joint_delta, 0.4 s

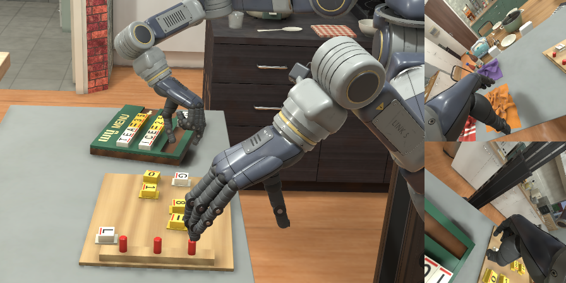R joints 27 80 -96 71 120 -93 -129, 426 -83 79, 3 22 -97, -97 22 2, 21, tips 15 22 124, 15 72 125, 7 43 74, -10 41 66, -21 40 59. L joints 81 68 -39 81 66 -97 -19, 428 549 248, 0 0 -100, -100 0 0, 96, tips 15 12 123, 21 -106 124, 4 -106 125, -13 -107 122, -28 -104 102. Torso joints 597. Base. Camera 596 1319 716, -15 -90 -41, -99 14 5

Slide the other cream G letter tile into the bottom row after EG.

R390461518413494541468501t500500500i500499500m500500500r500499500l500499501 L501500500502500499501500 B500500500
